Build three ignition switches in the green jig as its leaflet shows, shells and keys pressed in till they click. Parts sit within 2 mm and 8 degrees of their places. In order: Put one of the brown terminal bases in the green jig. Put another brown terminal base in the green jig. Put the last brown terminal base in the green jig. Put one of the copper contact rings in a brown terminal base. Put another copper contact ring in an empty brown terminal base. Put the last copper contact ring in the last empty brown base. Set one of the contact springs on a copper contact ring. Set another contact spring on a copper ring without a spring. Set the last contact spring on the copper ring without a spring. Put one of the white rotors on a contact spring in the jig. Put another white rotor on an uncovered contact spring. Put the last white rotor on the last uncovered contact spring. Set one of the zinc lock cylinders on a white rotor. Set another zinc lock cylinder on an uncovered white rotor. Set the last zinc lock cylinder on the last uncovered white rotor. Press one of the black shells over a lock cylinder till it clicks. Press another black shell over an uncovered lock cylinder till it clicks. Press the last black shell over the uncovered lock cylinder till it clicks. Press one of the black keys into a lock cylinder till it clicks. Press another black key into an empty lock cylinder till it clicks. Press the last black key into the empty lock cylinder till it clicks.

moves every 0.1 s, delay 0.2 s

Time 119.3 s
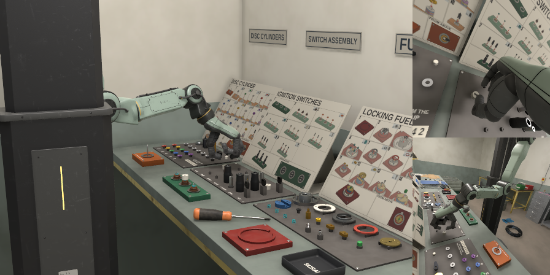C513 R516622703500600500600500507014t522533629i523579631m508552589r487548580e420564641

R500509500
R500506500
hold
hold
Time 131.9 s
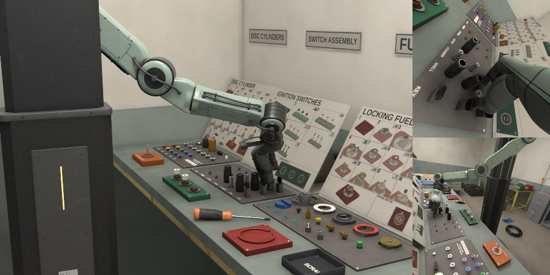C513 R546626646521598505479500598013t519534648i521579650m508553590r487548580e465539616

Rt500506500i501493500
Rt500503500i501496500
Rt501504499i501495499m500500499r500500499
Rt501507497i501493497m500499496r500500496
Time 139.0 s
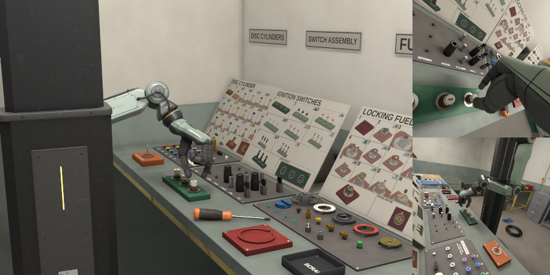C513 R491614635498598480599499484013t519533649i520579650m508552589r487548579e383571614

hold
hold
hold
hold
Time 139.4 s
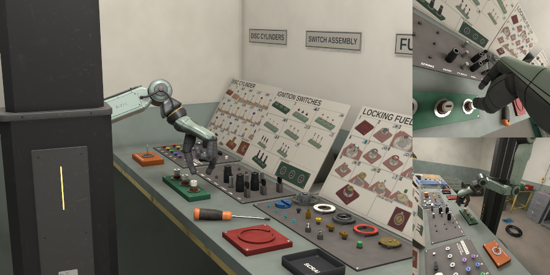C513 R495612637500598483600499491013t519533649i520579650m508553590r487548579e385571615

R506498503501497499500t500503500i500498500
R511496506502493499500t500503499m500500499
R518496510504488499500t501507499i501494499m500500496r500500497
R523497513506485499500t500501500i500498500m500499500r500500501
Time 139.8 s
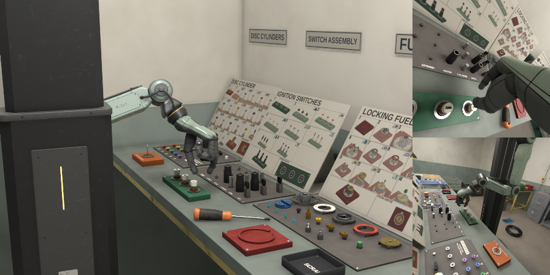C513 R496611638501599484600498495012t519535649i520578650m508553590r487548579e385571615

R526498514506484499500t500501500i500498500m500500501r500500501
R527499515506483499500t500498501i500501501
R527500515506483499500
R525502514506484499500
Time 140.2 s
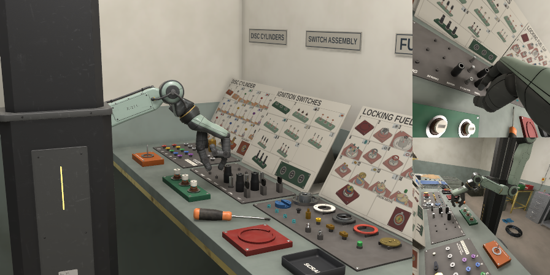C513 R507610644504600492598497517007t520538648i521575650m508552589r487548580e392571618

R521506511506487499500
R515508508504490500500
R508506504502495500500
hold
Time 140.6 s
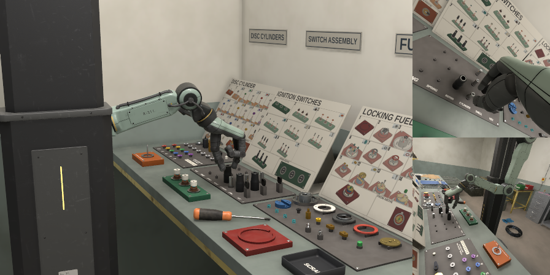C513 R517612650506600501592495538009t520536649i521576650m508553589r487548580e403570619

hold
hold
R500510500
R500520500
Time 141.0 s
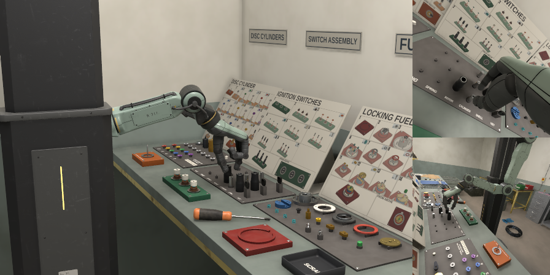C513 R518613651506600502591494541009t520536649i521576650m508553589r487548580e405570620

R500519500
R500513500
R499509500
R499506500
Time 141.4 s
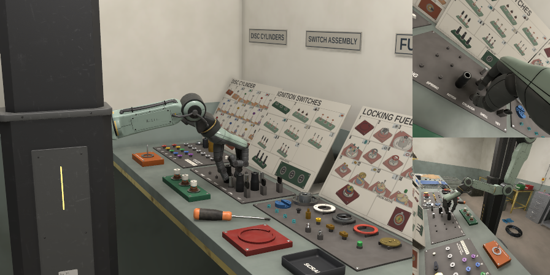C513 R518620651505600502591494541009t520536649i521576650m508553589r487548580e404570619

hold
hold
hold
Rt500505500i500495500
Rt500506500i501494500
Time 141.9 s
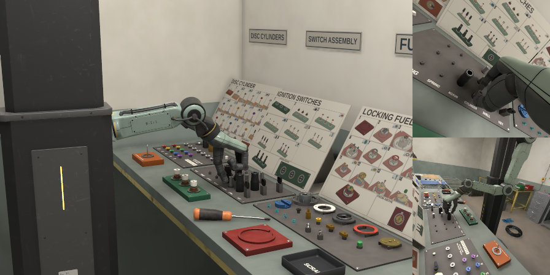C513 R518622651506600502591494540009t520536649i521576650m508553589r487548580e404570619

Rt500506500i501494500
Rt500506500i501494500
Rt500503499i500496499
Rt500506497i500493497m500500498r500500498
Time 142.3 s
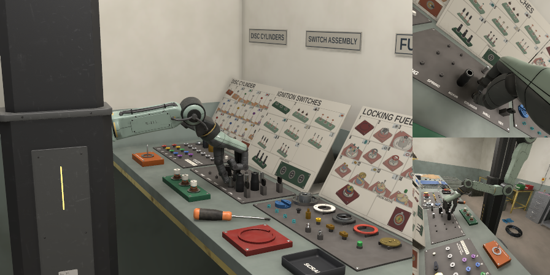C513 R518622651506600502591494540001t520541649i522571651m508553589r487548580e404570619

Rt501510496i502490496m500500496r500500496
Rt501511496i502490496
R500497500m500500496r500500496
R500491500t501510497m500500496r500500497
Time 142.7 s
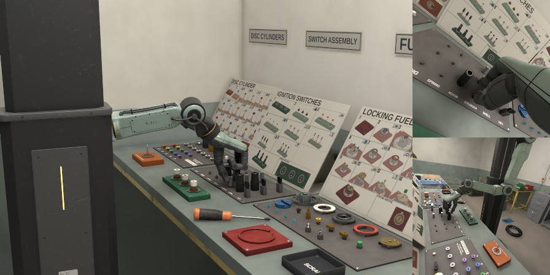C513 R518622651506600502591494540000t520542648i522569650m508553587r487549577e404570619

R500483500m500500496r500500497
R499476499m500500496r500501497
R494469496
R485463491m500500496r500501497
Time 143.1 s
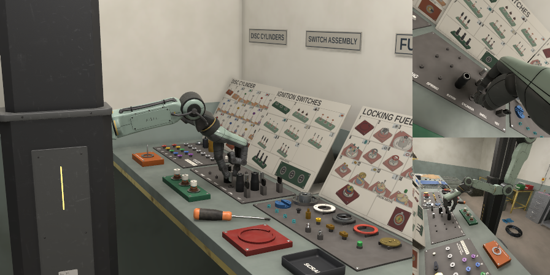C513 R518617651506600502591494540000t520542648i522569650m508553582r487549573e404570619

R475466485
R466476480m500500497r500501497
R460488476m500501498
R457496474
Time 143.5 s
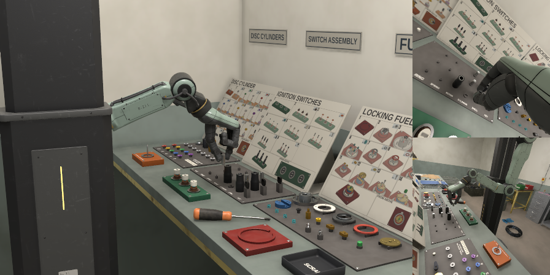C513 R510602646506600502591493540000t520542648i522569650m508553578r487550570e400571618

R461502477m500501499r500501499
R470506482
R481506488
R492503495
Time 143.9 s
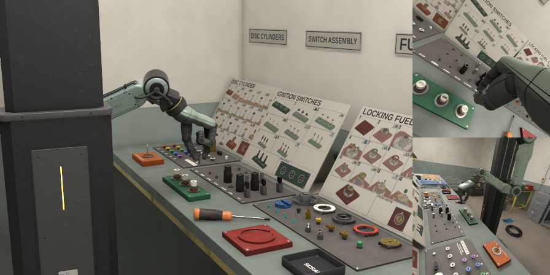C513 R494600636506600503591493540000t520542648i522569650m508554576r487551568e383571617

hold
hold
hold
R500514500499500501500
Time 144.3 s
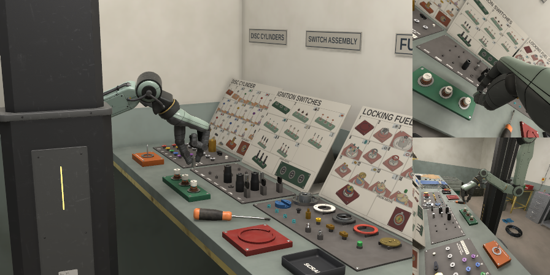C513 R489602633506600502591494540000t520542648i522569650m508554576r487551567e377570618

R500526500
R500522500
R500512500500500500500
R500506500
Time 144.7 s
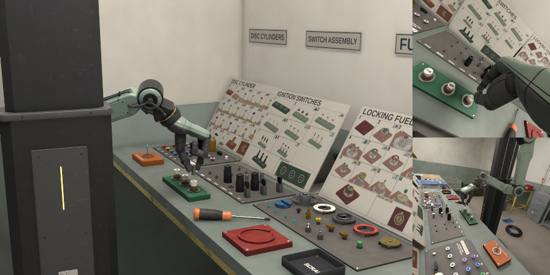C513 R489609633504600501591495541000t520542648i522569650m508554576r487551567e377570618

R500505500
R500505500
R500504500
R500502500
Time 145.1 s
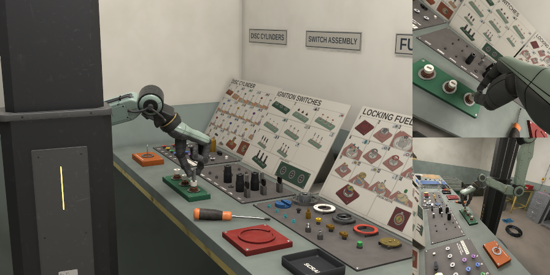C513 R489612633505600501591495540000t520542648i522569650m508554576r487551567e376570618

hold
hold
Rt501505499i501495499
Rt499500500i500499500
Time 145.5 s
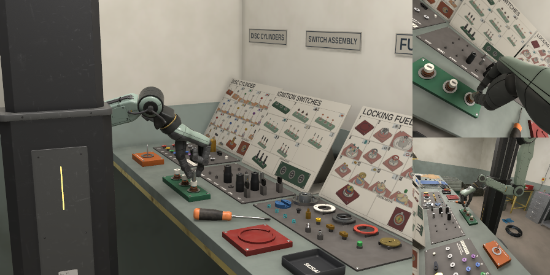C513 R489613633505600501591495540000t520542648i522569650m508554576r487551567e376570618

Rt500499500i500501500
hold
Rt500499500i500501500
Ri500501500
Rt500496500i499504500
hold
Rt500498500m500500502r500499502
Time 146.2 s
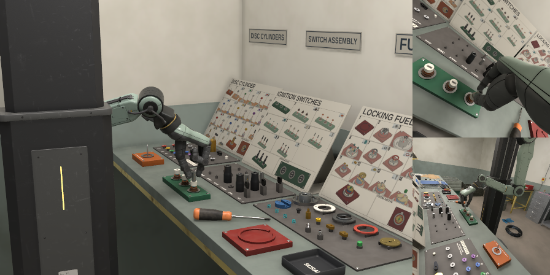C513 R489613633505600501591495540004t519540649i522571650m508554576r487551567e376570618

Rt500499500m500498505r500499506
R500496500i500501500m500499509r500497508
R500488500m500499505r500498508
R503477502m500500503r500499506
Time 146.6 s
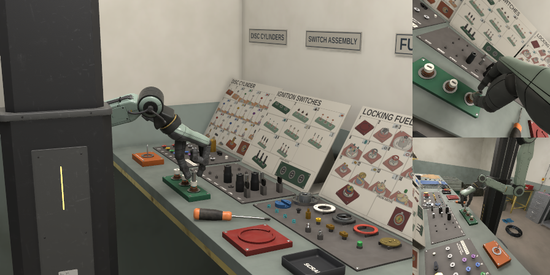C513 R489613633505600501591495540008t519537649i521575650m508554578r487550570e376570618

R509465505m500500503r500500504
R521466511
R535481519
R543494524m500500503
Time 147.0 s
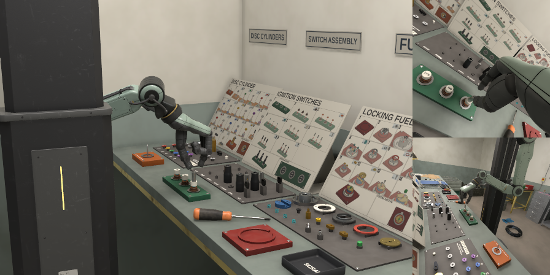C513 R491603634505600501591495540008t519537649i521576650m508552584r487549579e380570618

R546499526501500500500
R545501526m500500503
R544504525
R542512523
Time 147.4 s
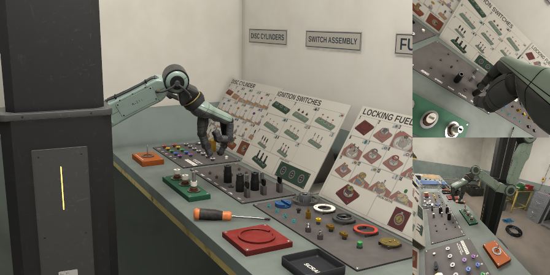C513 R509598644504600501591496540008t519537649i521576650m508552588r487549579e400571618

R538523521501500498500
R528530515
R514531507
R503523501
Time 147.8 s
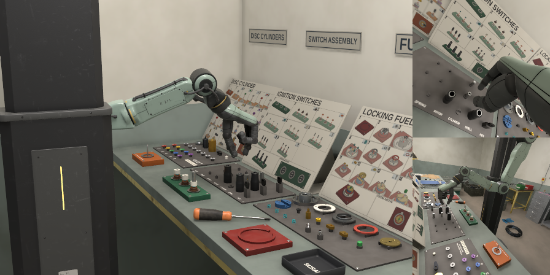C513 R527604654504600502591495541008t519537649i521576650m508552590r487549579e417568622

R499511499
hold
hold
R500500500
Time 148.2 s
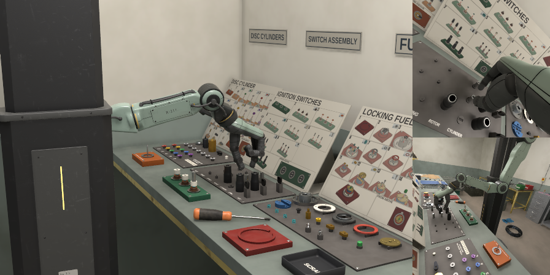C513 R531613656505600502591494541008t519537649i521576650m508552590r487549579e418567622

R500505500
R499515500
R499520500
R500517500
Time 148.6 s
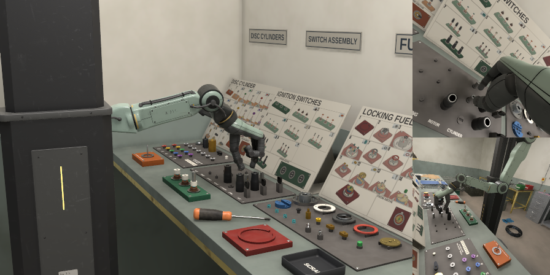C513 R531614656506600502591494540008t519537649i521576650m508552590r487549579e418567622

R500511500
R500506500
R500503500
R500501500
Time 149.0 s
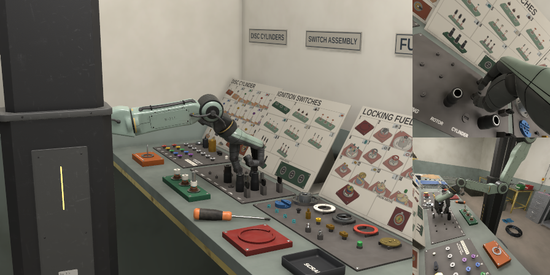C513 R531621656506600503591494540008t519537649i521576650m508552590r487549579e417567622

hold
hold
Rt500503500i500496500
Rt500505500i500495500
Ri500495500
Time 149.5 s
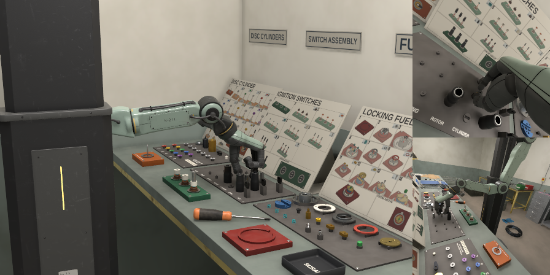C513 R531622656506600503591494540008t519537649i521576650m508552590r487549579e417567622

Rt500504500i501494500
Rt500501500i501494500
Rt500502499i500497499
Rt501507498i501494497m500500497r500500498
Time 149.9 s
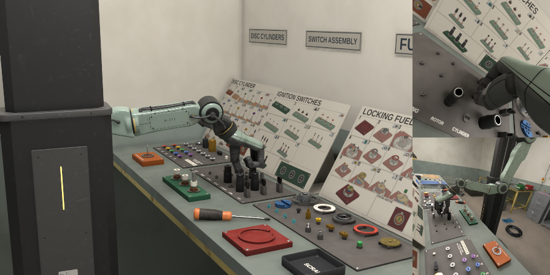C513 R531622656506600503591494540001t519541649i521570651m508552590r487549579e417567622

Rt501511496i501492496m500499496r500500496
R500497500
R500491500t501510497i501491497m500500496r500500496
R499484500m500500496r500500497
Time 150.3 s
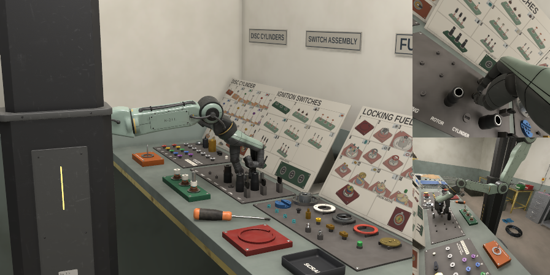C513 R531622656506600503591494540000t519542648i522569650m508552587r487549577e417567622

R497477499t501509498m500500496r500500497
R492471499m500500496r500501497
R484467498
R474470496m500500496r500501497
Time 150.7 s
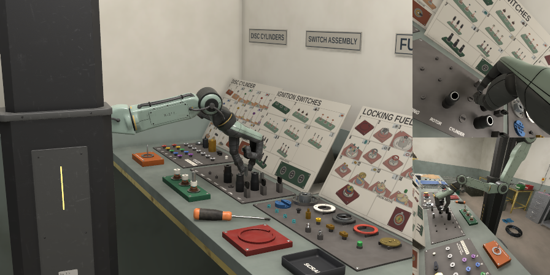C513 R530614656506600503591493540000t519542648i522569650m508552582r487549573e417568622

R466477495
R461485495m500501497r500501497
R459492494
R458497494
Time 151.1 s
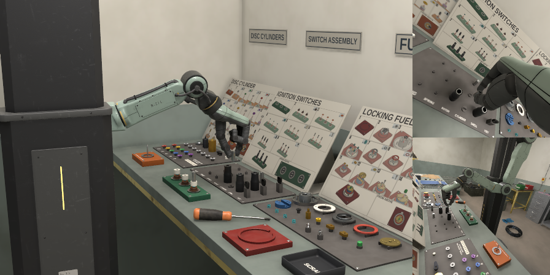C513 R518602654507600503591493540000t519542648i522569650m508552578r487550569e409569621

R457499494m500501499r500501499
R457501494
R457502494
R461503495
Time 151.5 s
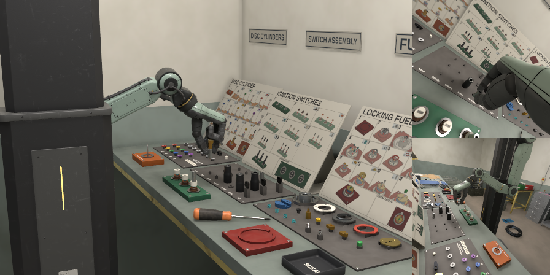C513 R499600651507600503591493540000t519542648i522569650m508554576r487551567e392571618

R467505495
R478505496
R491503499
hold
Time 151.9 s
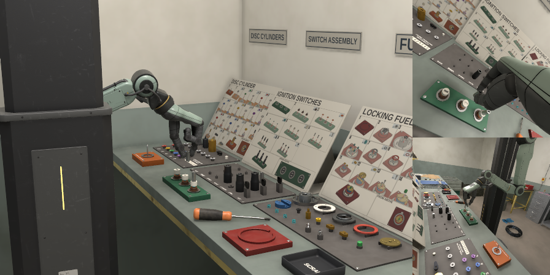C513 R483602649506600503591493540000t519542648i522569650m508554576r487551567e374570614

hold
hold
R500513500499501501500
R500525500499501502500
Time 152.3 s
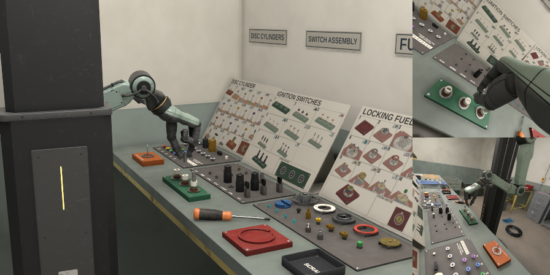C513 R482602649506600503591494540000t519542648i522569650m508554576r487551567e372569613

R499522500
R500512500
R500507500
R500505500
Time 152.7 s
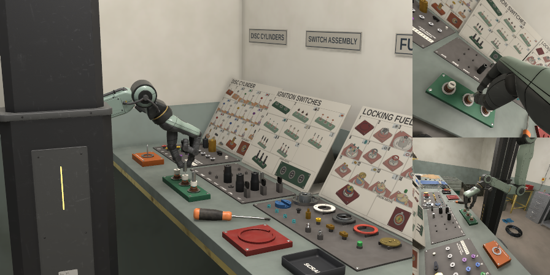C513 R482609649504600502592496540000t519542648i522569650m508554576r487551567e372569613

R500504500
R500504500
hold
hold
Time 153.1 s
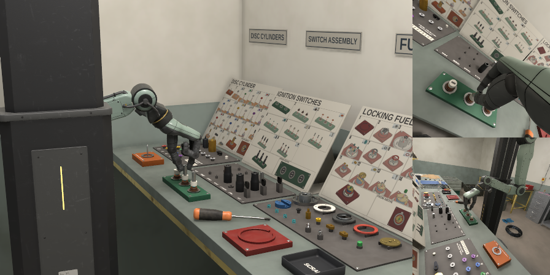C513 R482612649504600502592496540000t519542648i522569650m508554576r487551567e371569613

hold
Rt501505499i501495499
Rt500501500i500499500
Rt500499500i500501500
hold
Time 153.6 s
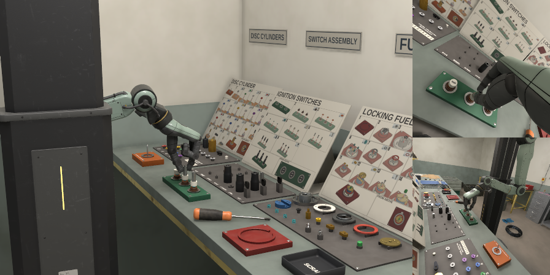C513 R482613649504600502592496540001t519542648i521570650m508554576r487551567e371569613

Rt500499500i500501500
Rt500499500i500501500
Rt500496500i499503500
Rt500497500
Rm500500502r500499503
Ri500502500m500501505r500497507
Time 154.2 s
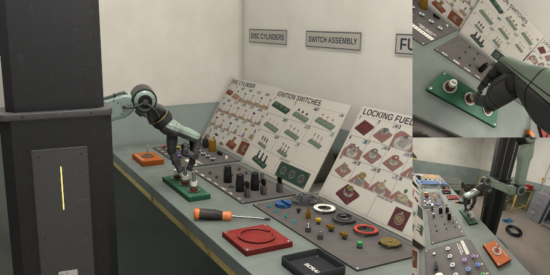C513 R482613649504600502592496540005t519539649i521572650m508554576r487551567e371569613

R500496500t500499500m500499505r500497509
R500489500m499498509r500498508
R504480501r500500505
R512471502m500501504r500500503
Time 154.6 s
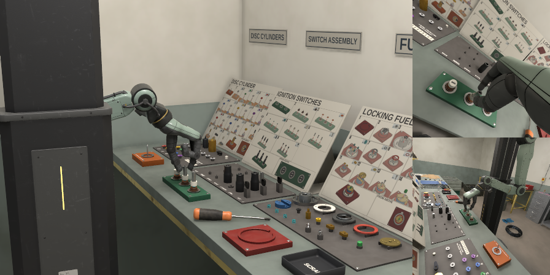C513 R482612649504600502592496540008t519537649i521575650m509554580r487549574e371569613

R523475505m500500503
R536488508500500500500m500500503r500500501
R544498509m500500502
R545500509m500500502
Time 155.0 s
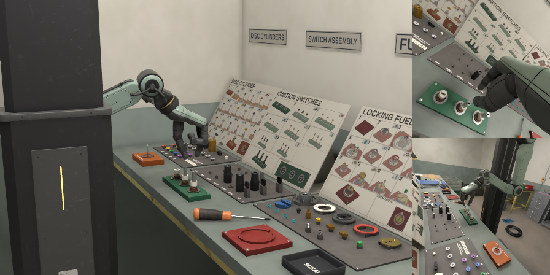C513 R489601650504600502592495540008t519537649i521575650m508553587r487548579e379570615

R545499509m500500501
R544499509500499499500
R544500509
R545500509
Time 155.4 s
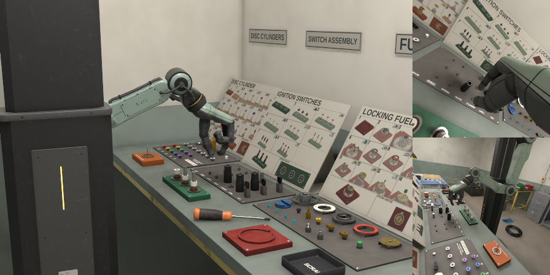C513 R507601654504600502592496540008t519537649i521575650m508552590r487548579e399571619

R545500509
R545501509501500498500
R542506509
R537514507
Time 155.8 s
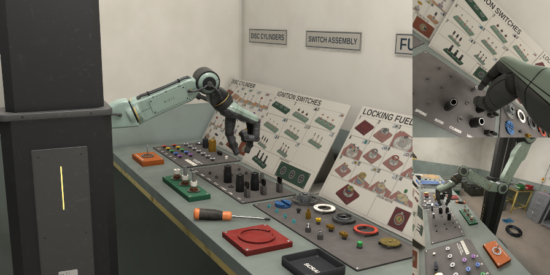C513 R530602659504600502591496541008t519537649i521575650m508552590r487548579e418567623

R526522505
R511527502
R501523500
R498511500
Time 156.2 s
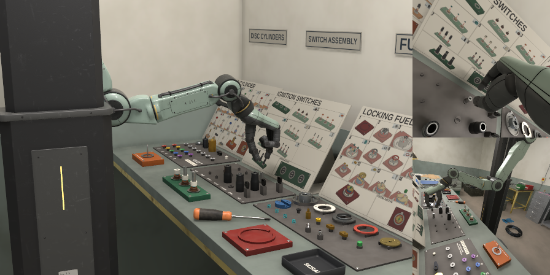C513 R544609662504600502591495541008t519537649i521576650m508552590r487548579e432562626

hold
hold
hold
hold
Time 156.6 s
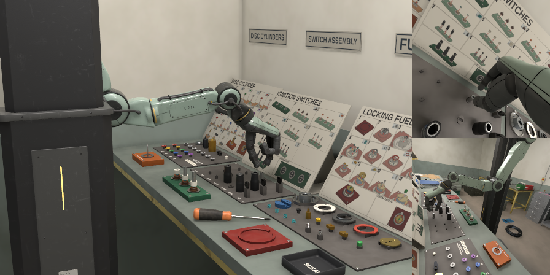C513 R544613662505600502591494541008t519537649i521575650m508552590r487548579e431563626

R500511499
R500520499
R499519500
R500513500
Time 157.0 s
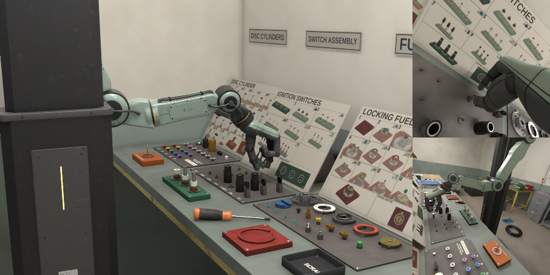C513 R544616662505600502591494541008t519537649i521575650m508552590r487548579e431563626

R500509500
R500505500
hold
hold
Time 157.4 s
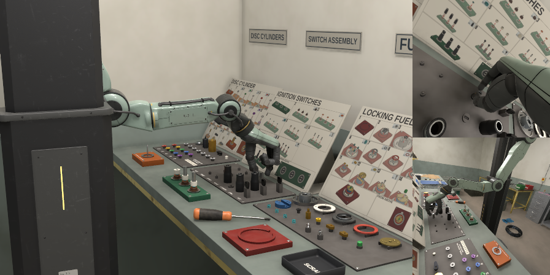C513 R544622662505600502591494541008t519537649i521575650m508552590r487548579e431563626

R500500500
hold
Rt500501500i500498500
Rt500505500i500495500
hold
Rt500504500i500495500
Rt500504500i500495500
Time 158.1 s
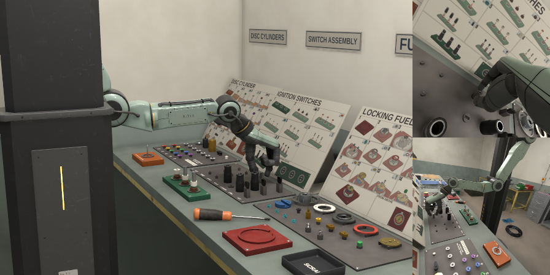C513 R544622662506600502591494541006t519538649i521574650m508552590r487548579e431563626

Rt500501500i500498500
Rt501504498i501495498m500500499r500500499
Rt501508497i501492496m500499496r500500497
R500499500t501510497i501490497r500500496
